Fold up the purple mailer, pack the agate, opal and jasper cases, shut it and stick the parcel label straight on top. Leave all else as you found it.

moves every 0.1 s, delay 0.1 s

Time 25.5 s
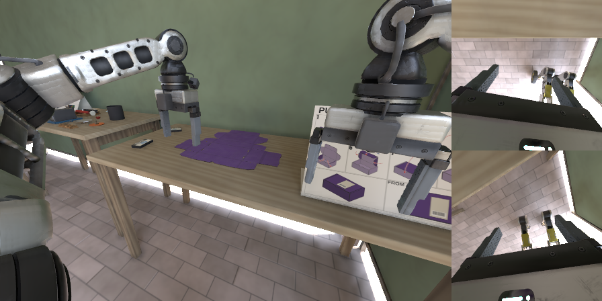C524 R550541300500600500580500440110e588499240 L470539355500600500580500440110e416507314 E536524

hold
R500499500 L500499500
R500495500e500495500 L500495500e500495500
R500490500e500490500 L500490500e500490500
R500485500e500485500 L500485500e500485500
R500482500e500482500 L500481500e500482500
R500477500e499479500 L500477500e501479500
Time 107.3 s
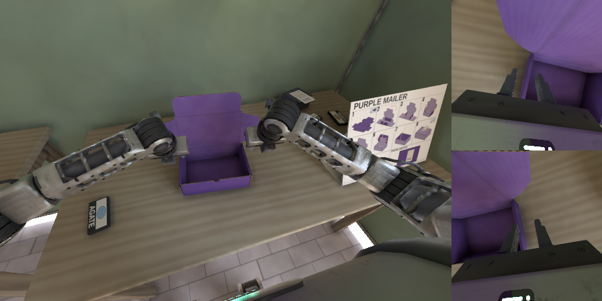C549 R532602342494591541599500515032e595573286 L455608337493590544599499517046e403563267 E485549

R535484483494501499500 L457506471491494497509
R526488488495501499500 L454505469490494497500e469491471
R517493492496500499500 L453505469489494497508
L453505470489494497500
R502500499 L454506469489494497509
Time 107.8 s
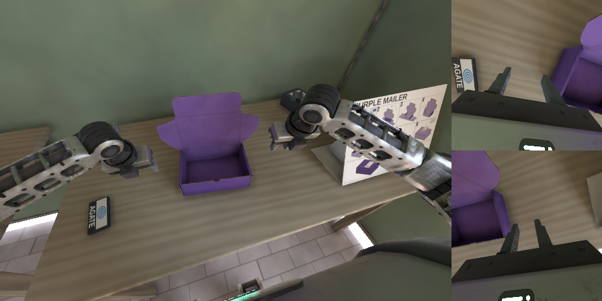C549 R544596336495594534599500514032e606566282 L428611319495597524596498529072e387559251 E485549

L453505469489493497500
L453504470489493497508
L454505470490494497500
L457506471490494497505
L464510476492495498500
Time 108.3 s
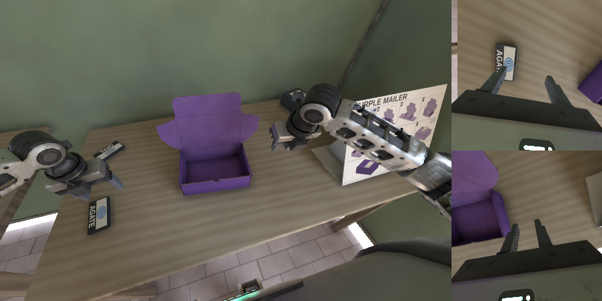C549 R544596336495594534599500514032e606566282 L405613304498600506592499540085e378553235 E485549

L473515482494496498500
L484520489496498499500
L494523496498499500500
L499520499e502504503
L500513500
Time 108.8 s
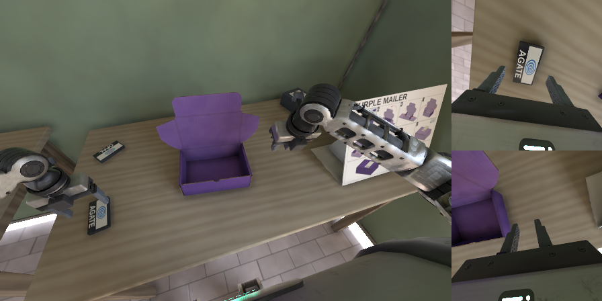C549 R544596336495594534599500514032e606566282 L397623299500600500590500543085e377553231 E485549

L500506500
hold
hold
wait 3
R501499499 L500499500
hold
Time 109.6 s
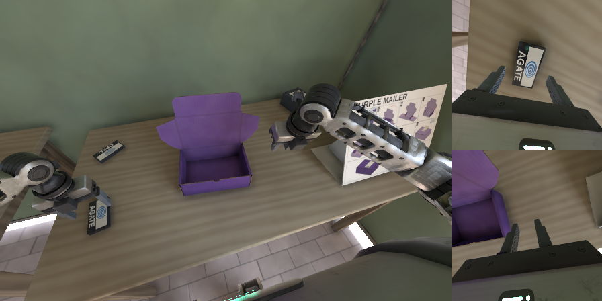C549 R544596336495594534599500514032e606565282 L397625299500600500590500543085e377554231 E485549

hold
hold
L500511500
L501522499
R500500500 L501524499
L500518500500500500485
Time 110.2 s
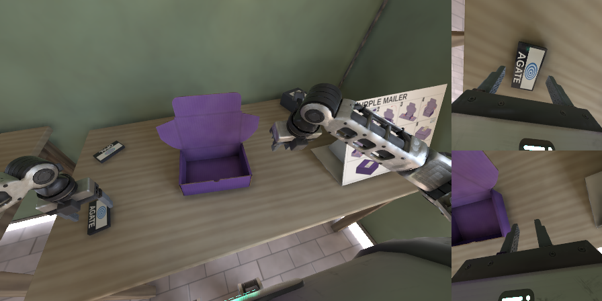C549 R544596336495594534599500514032e606565282 L398630298500600500590500543085e379556232 E485549

L500512500
L500507500
hold
hold
L500500500500500500482
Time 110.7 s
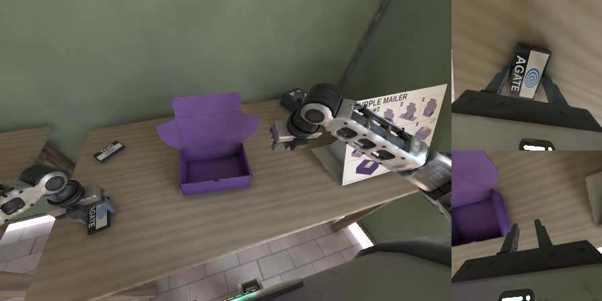C549 R544596336495594534599500514032e606565282 L398635298500600500590500543070e379558232 E485549

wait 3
L500500500500500500494
hold
L500499500
L500494500
L500487501
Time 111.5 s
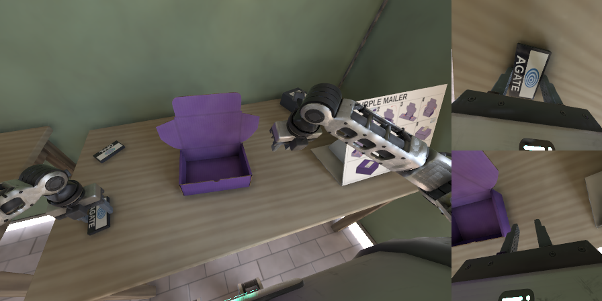C549 R544596336495594534599500514032e606565282 L398634298500600500590500543056e379558232 E485549

L500475501
L500467500
L500477499
L500492499
hold
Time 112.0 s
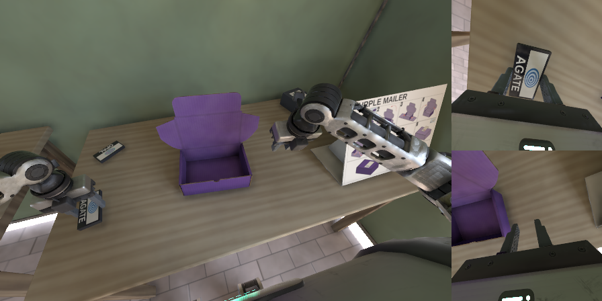C549 R544596336495594534599500514032e606565282 L398623298500600500590500543056e377554231 E485549

hold
L513497507501501498500
L527494514503503497500
L538490519503504496500
L544489522504504495500e509507522
L547488524504505494500e511506525
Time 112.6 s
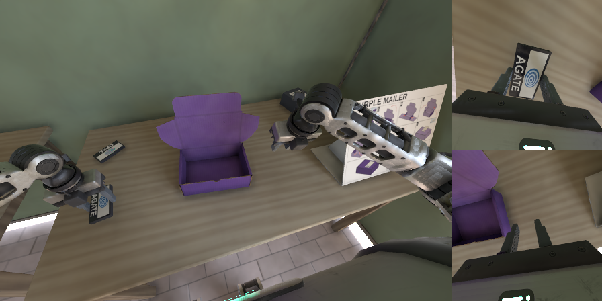C549 R544596336495594534599500514032e606565282 L410620305505600503592494539056e380557238 E485549

L548488523504505494500
L548488523503505496500
L547489523502505497500
L547490523501505500500
L546492522500505502500
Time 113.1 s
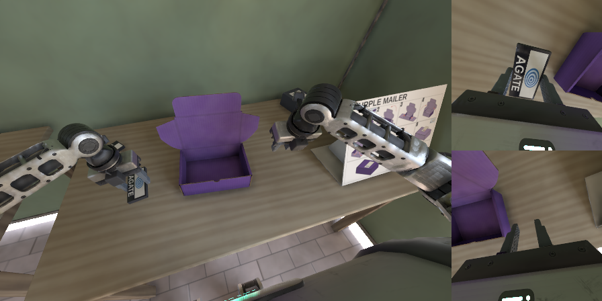C549 R544596336495594534599500514032e606565282 L436614317513599508594485530056e391561255 E485549

L546492522499505504500
L546492522498505504500
L547492522498505504500e541493539
L546493522498505505500
L544495522498505505500
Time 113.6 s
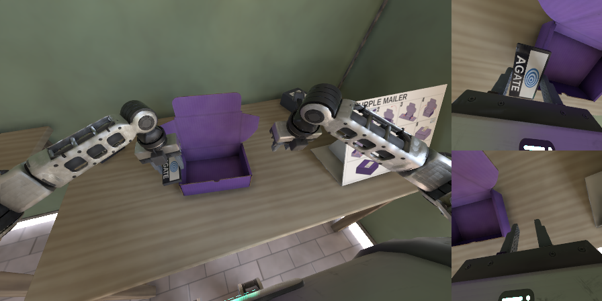C549 R544596336495594534599500514032e606565282 L462610329506600503598493521056e413559276 E485549

L542499520498505504500
L533510515499504503500
L523521511500503502500
L511532506
L504537502
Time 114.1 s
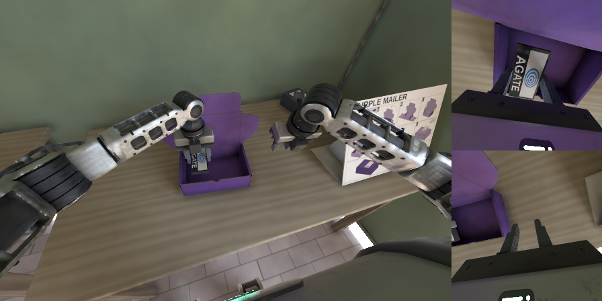C549 R544596336495594534599500514032e606565282 L480615337500600500599500514056e433559283 E485549

L500537500
L500534499
L500526500
L500517500
L500509500500500500500
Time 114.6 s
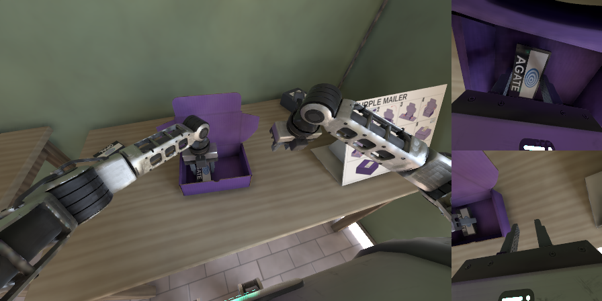C549 R544596336495594534599500514032e606565282 L480633338500600500599500514056e437565281 E485549

L499504500
hold
hold
L500500500500500500516
hold
